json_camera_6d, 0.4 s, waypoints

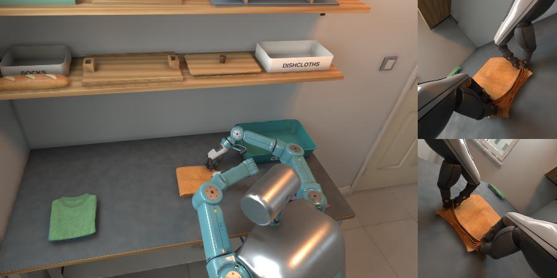R 15 148 1585, -20 81 56, -89 10 -45, 0, tips 16 39 124, 22 52 126, 6 51 124. L 38 231 1488, -18 72 67, 98 22 3, 0, tips 16 -37 125, 22 -50 126, 6 -50 124. Base. Camera 1950, 7 -76 -64
{"right": {"position": [0.015, 0.148, 1.585], "rotation": [0.416, 0.585, -0.696, -0.888, 0.096, -0.450], "gripper": 0.000, "thumb": [0.016, 0.039, 0.124], "index": [0.022, 0.052, 0.126], "middle": [0.006, 0.051, 0.124]}, "left": {"position": [0.038, 0.231, 1.488], "rotation": [0.127, -0.662, 0.738, 0.975, 0.218, 0.028], "gripper": 0.000, "thumb": [0.016, -0.037, 0.125], "index": [0.022, -0.050, 0.126], "middle": [0.006, -0.050, 0.124]}, "base": [0.000, 0.000, 0.000]}

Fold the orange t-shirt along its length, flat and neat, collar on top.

{"right": {"position": [0.016, 0.144, 1.582], "rotation": [0.432, 0.575, -0.695, -0.880, 0.102, -0.463], "gripper": 0.000, "thumb": [0.016, 0.046, 0.120], "index": [0.021, 0.050, 0.124], "middle": [0.004, 0.058, 0.124]}, "left": {"position": [0.038, 0.226, 1.484], "rotation": [0.153, -0.653, 0.742, 0.970, 0.242, 0.013], "gripper": 0.000, "thumb": [0.016, -0.047, 0.120], "index": [0.021, -0.049, 0.124], "middle": [0.005, -0.057, 0.124]}, "base": [0.000, 0.000, 0.000]}
